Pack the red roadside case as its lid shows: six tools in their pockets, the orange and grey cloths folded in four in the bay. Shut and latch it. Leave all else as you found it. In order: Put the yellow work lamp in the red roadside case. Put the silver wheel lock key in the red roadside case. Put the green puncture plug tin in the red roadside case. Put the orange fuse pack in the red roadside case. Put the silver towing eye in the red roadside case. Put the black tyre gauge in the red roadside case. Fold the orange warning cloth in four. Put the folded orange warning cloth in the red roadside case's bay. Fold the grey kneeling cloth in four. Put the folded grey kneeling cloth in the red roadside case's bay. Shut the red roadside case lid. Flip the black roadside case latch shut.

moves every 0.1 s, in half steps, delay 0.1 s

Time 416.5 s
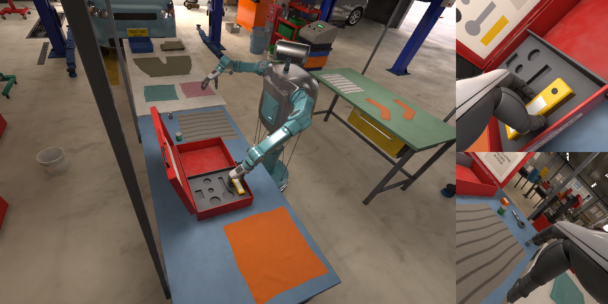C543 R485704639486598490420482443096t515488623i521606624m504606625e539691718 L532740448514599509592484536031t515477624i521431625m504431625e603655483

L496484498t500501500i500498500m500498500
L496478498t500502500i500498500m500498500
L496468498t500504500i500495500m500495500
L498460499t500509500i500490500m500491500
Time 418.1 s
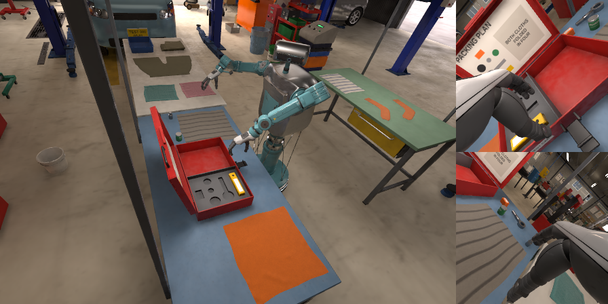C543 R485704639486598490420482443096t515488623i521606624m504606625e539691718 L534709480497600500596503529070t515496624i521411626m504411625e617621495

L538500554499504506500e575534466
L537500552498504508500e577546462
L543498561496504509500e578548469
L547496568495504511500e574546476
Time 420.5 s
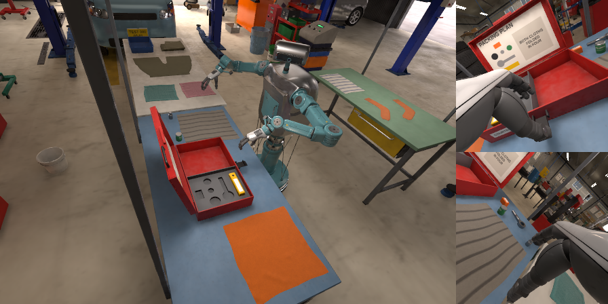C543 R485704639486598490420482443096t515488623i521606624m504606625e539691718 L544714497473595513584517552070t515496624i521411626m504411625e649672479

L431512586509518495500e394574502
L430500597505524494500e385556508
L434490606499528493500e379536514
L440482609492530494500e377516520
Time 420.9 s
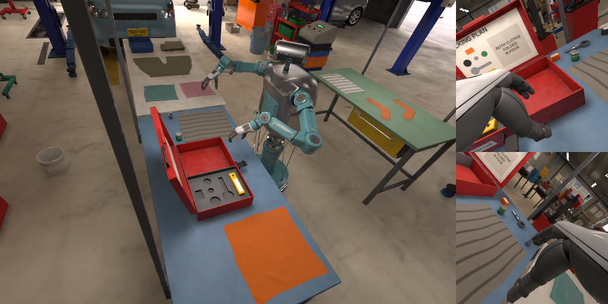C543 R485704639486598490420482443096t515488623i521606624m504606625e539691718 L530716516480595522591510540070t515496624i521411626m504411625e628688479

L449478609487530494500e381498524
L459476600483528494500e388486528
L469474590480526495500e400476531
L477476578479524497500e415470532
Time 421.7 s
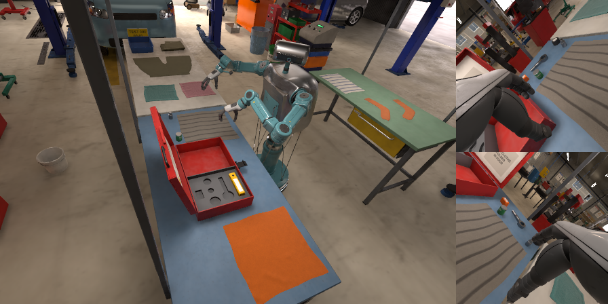C543 R485704639486598490420482443096t515488623i521606624m504606625e539691718 L518707550491600503600509505070t515496624i521411626m504411625e588683491

L499496511496504500500
hold
L500500500500500500500
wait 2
L482510527501502498500t500505500i500494500m500494500
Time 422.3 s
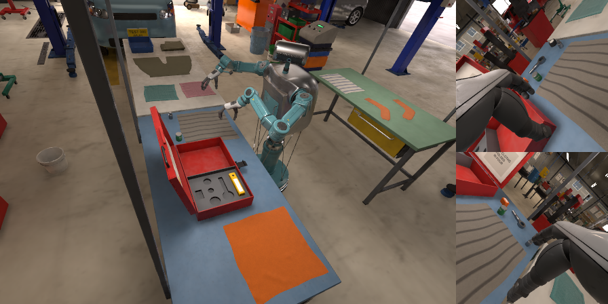C543 R485704639486598490420482443096t515488623i521606624m504606625e539691718 L518707552491600500600509502070t515496624i521411626m504411625e585681493

L465522554499506497500t500507500i500493500m500493500
L451532572499508497500
L449532577499508497500
L450532580500508496500i500499500
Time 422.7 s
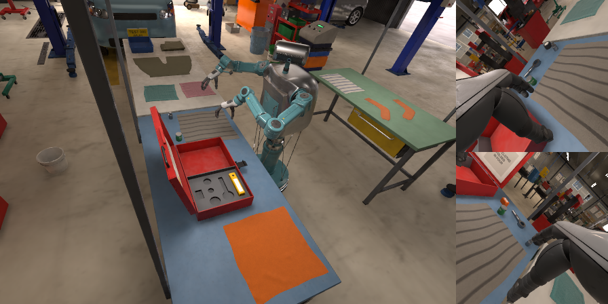C543 R485704639486598490420482443096t515488623i521606624m504606625e539691718 L512710561493600500600507499082t515502624i521405626m504405626e577683500

L448532579500508496500
L448532579499508497500e454504571
L448532579501508498500e458502573
L448532579501508498500e462502577
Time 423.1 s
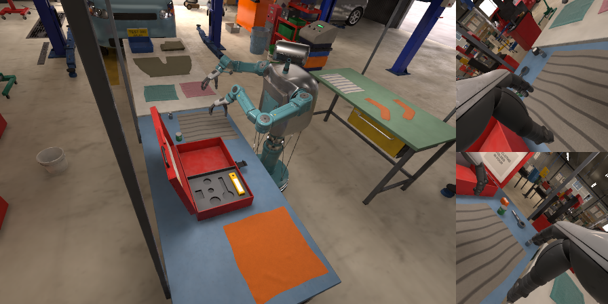C543 R485704639486598490420482443096t515488623i521606624m504606625e539691718 L502717578497600500600503493084t515503624i521404626m504404625e566685515

L449532577501508498500
L449530575501508498500e469494581
L454530571499508497500e474482576
L461522557501506498500e480474564
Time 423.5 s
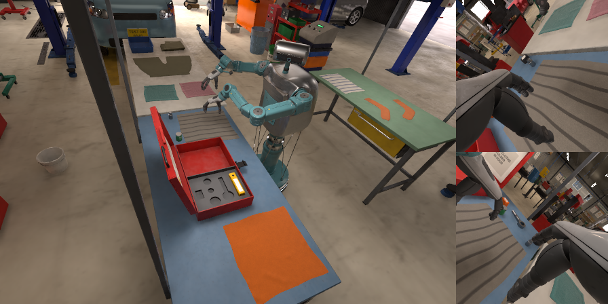C543 R485704639486598490420482443096t515488623i521606624m504606625e539691718 L492724595499600500599501487084t515503624i521404626m504404625e559685532

L470516543500504500500e487476549
L484508523e493486528
L494504508e498496508
L498500499502500501500
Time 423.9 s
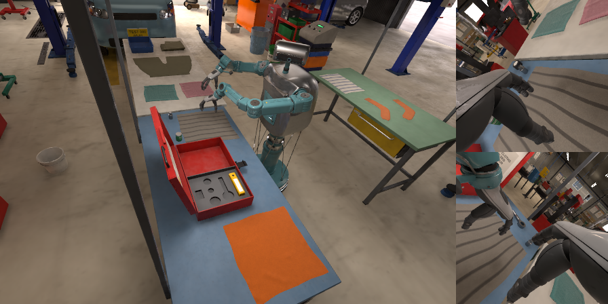C543 R485704639486598490420482443096t515488623i521606624m504606625e539691718 L486728604500600499599500484084t515503624i521404626m504404625e556680543

hold
hold
B503498500
B514492500
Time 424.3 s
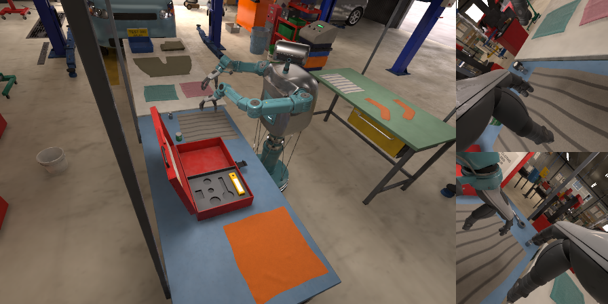C543 R485704639486598490420482443096t515488623i521606624m504606625e539691718 L485728604500600500599500484084t515503624i521404626m504404625e556680543

B528485501
B540480501
B546476501
B546475501
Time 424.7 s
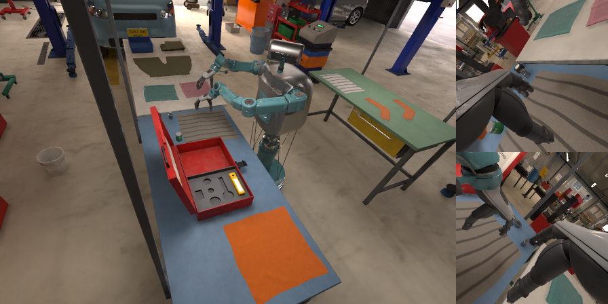C543 R473704640486598490420482442096t515488623i521606624m504606625e527691719 L474728606500600500599500484084t515503624i521404626m504404625e544680544

B541478501
B532484501
B519491501
hold
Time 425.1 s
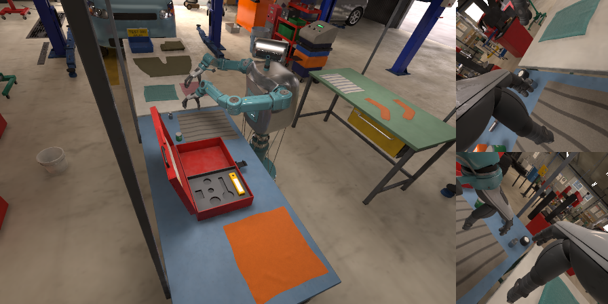C543 R452704643486598490420483442096t515488623i521606624m504606625e506691722 L453728608500600500599500484084t515503624i521404626m504404625e524680547

hold
B499500500
B502499500
B504498500
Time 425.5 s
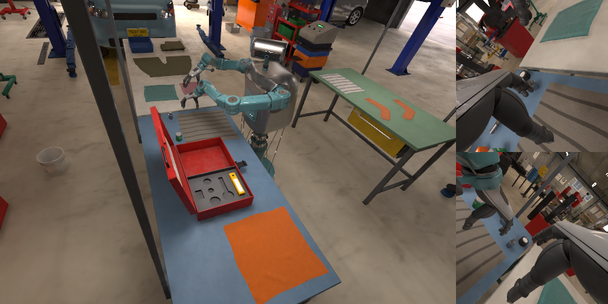C543 R451703642486598490420482442096t515488623i521606624m504606625e505691722 L452727608500600500599500484084t515503624i521404626m504404625e523680547

B504497500
B505497500
B506497500
B506497500
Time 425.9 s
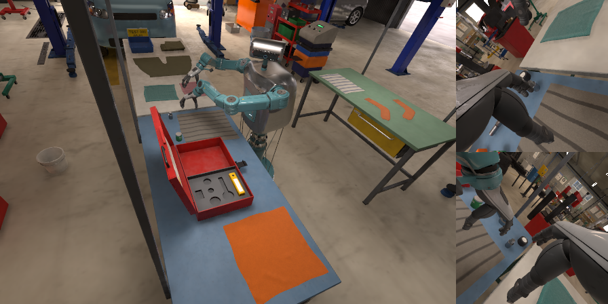C543 R449704643486598490420482442096t515488623i521606624m504606625e503691722 L450728608500600500599500484084t515503624i521404626m504404625e521680547

B507497500
B507496500
B508496500
B508496500
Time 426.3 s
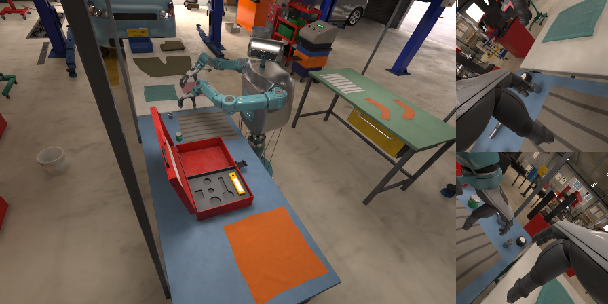C543 R446704643486598490420482442096t515488623i521606624m504606625e499691722 L447728608500600500599500484084t515503624i521404626m504404625e517680547

B509495500
B509495501
B509495501
B509495500
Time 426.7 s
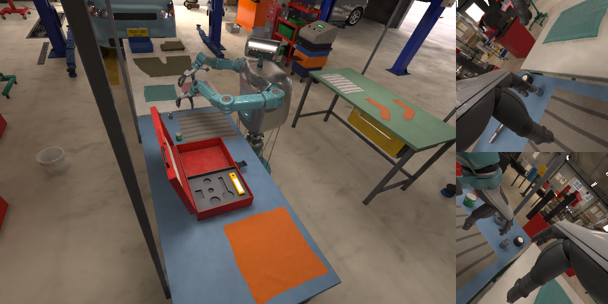C543 R442704643486598490420482442096t515488623i521606624m504606625e495691723 L442728609500600500599500485084t515503624i521404626m504404625e513680548

B510495500
B510495500
B509495500
B509495500
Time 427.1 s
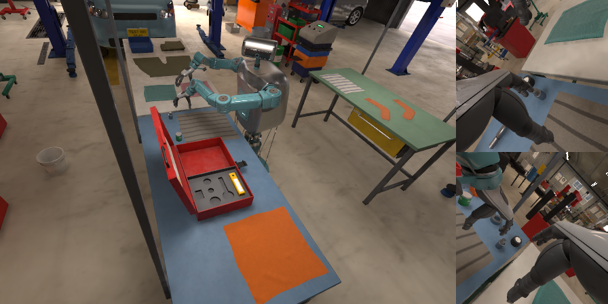C543 R437704644486598490421482442096t515488623i521606624m504606625e490691723 L438728609500600500599500485084t515503624i521404626m504404625e509680548

B509496501
B509496501
B509495500
B508495500
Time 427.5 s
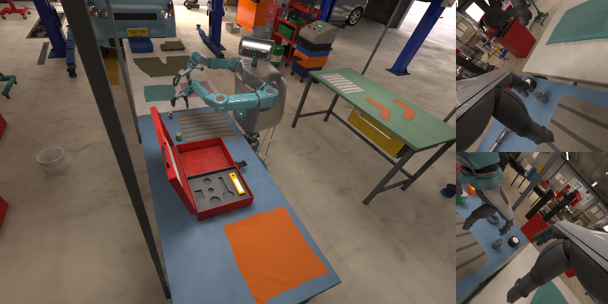C543 R432704644486598490421482442096t515488623i521606624m504606625e486691724 L433728609500600500599500485084t515503624i521404626m504404625e504680549

B507496500
B507497500
B507497500
B506497500
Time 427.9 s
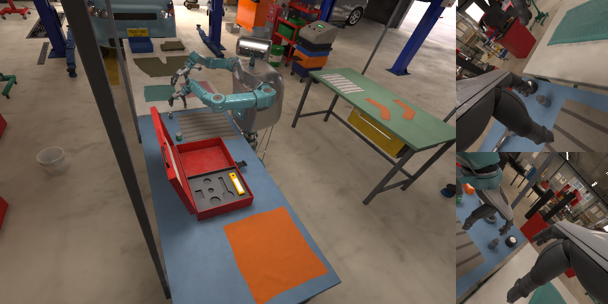C543 R429704645486598490421482442096t515488623i521606624m504606625e482691724 L430728610500600500599500485084t515503624i521404626m504404625e500680549

B505497500
B505497500
B504498500
B503498500
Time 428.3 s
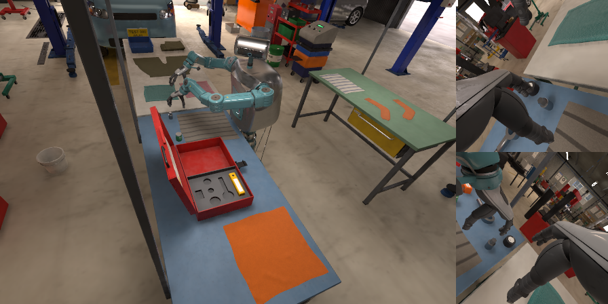C543 R426704645486598490421482442096t515488623i521606624m504606625e479691724 L427728610500600500599500485084t515503624i521404626m504404625e498680549

B502499500
B502499500
hold
hold
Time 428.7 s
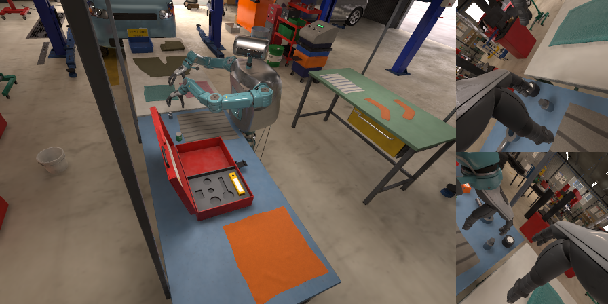C543 R425704645486598490421482442096t515488623i521606624m504606625e478691725 L426728610500600500599500485084t515503624i521404626m504404625e496680550

hold
hold
hold
hold
hold
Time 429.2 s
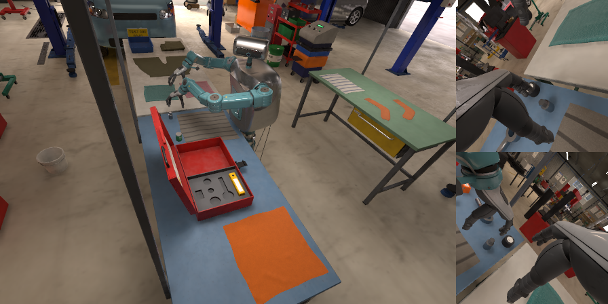C543 R424704645486598490421482442096t515488623i521606624m504606625e478691725 L425728610500600500599500485084t515503624i521404626m504404625e496680550

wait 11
L484502501500512500500t501498500i500501500m500501500
L470506503500524500500t501495500i500504500m500504500
L462510506500532500500e497494525
L462510506500530500500t500499500i500499500m501500500e496488531
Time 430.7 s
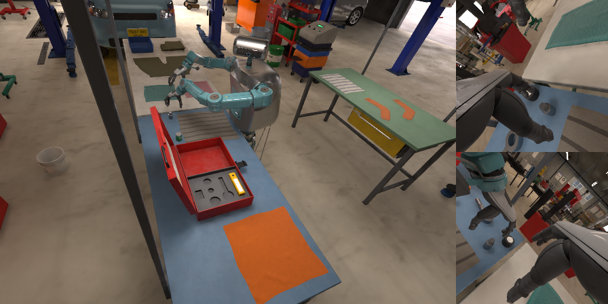C543 R424704645486598490421482442096t515488623i521606624m504606625e478691725 L421729611500600500597500474079t515500624i521406626m504406625e496680551

L470516503502522501500t500493501i500503501m500502500e497496528
L481522502502514501500t500499500i500502500
L491518500499508502500t500495500m500502500
Lt500491500i500505500m500503500
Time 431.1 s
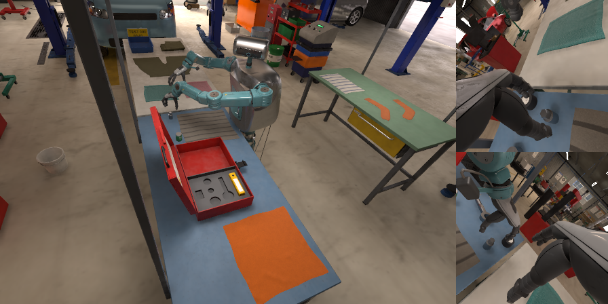C543 R424704645486598490421482442096t515488623i521606624m504606625e478691725 L416732611500600500592500460072t515496625i521409626m504408625e496680557

Lt500502500i500500499m500500499
Li500499500m500499500
Lm500499500
L496512498t500498499i500505500m500505500
